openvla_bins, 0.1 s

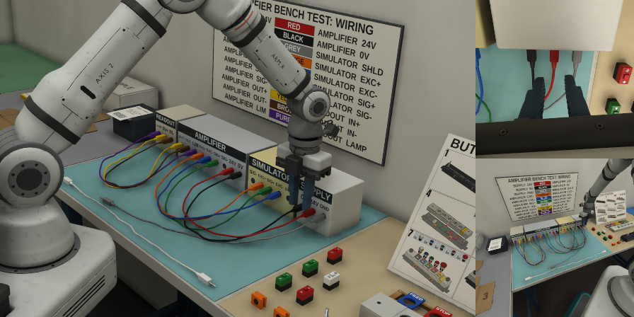R 134 92 1346, -3 92 39, 75 29 -60, 24. Base. Camera 700, 4 -92 -40

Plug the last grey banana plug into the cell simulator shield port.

112 125 132 129 114 123 57 128 128 128
